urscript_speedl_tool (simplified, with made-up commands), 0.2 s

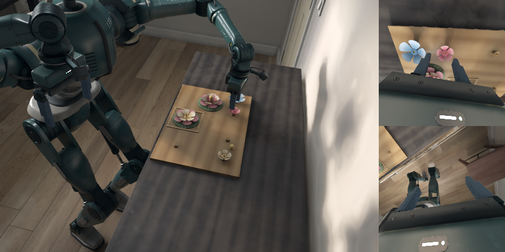R -256 500 611, 0 100 0, -49 0 -87, 110. L 215 761 1001, 1 100 0, -41 0 -91, 53. Base. Camera 832, 4 67 75, 100 -5 0

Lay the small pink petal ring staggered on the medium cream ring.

right: speedl(in_tool([0.000, 0.000, 0.000, 0.00, 0.00, 0.00]), a=5)
right: rq_move(0)
left: speedl(in_tool([0.015, 0.025, 0.041, 0.00, 0.00, 0.00]), a=5)
left: rq_move(133)
set_base([0.000, 0.000, 0.00])
